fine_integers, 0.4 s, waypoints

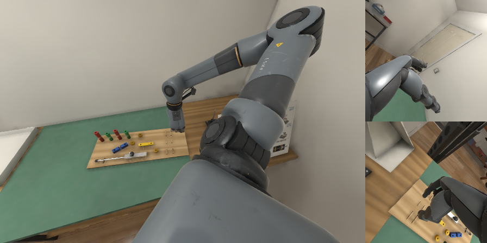R 339 -391 1004, 39 -29 -87, -64 60 -48, 22, tips 17 19 123, 26 73 125, 6 44 75, -13 41 66. L 486 277 1347, 75 -67 -2, -66 -74 11, 96, tips 17 13 122, 29 -106 123, 6 -107 125, -18 -107 121. Base. Head -57 48. Camera 93 -65 1476, 37 -56 -74, -83 -55 0
33921,-39053,100391,-11424,25870,-6412,2248,1696,1927,12331,2588,7287,12506,560,4363,7466,-1315,4065,6648,48552,27747,134749,18165,-5831,17115,9600,1691,1266,12195,2906,-10597,12349,560,-10690,12459,-1799,-10699,12100,0,0,0,-9880,8318

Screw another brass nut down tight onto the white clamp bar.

39902,-28545,94994,-8820,29645,-946,2236,1705,1935,12334,2606,7278,12509,560,4363,7476,-1330,4042,6602,48622,27694,134733,18167,-5833,17112,9600,1691,1263,12197,2906,-10597,12349,560,-10690,12459,-1799,-10699,12100,3,0,-1,-9859,8314
